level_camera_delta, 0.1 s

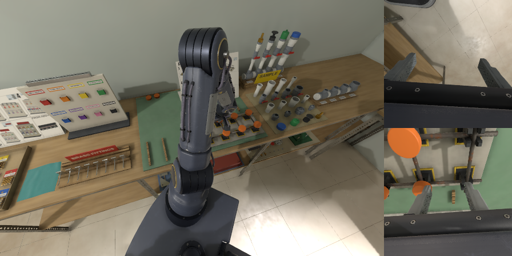R 123 639 500, -12 95 29, -94 -1 -34, 58. L -463 482 -263, 0 100 0, -41 0 -91, 110. Base. Head -66 54. Camera 745, 0 81 58, 100 0 0

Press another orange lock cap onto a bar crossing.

R450501533503492502493 L500500500 B500500500
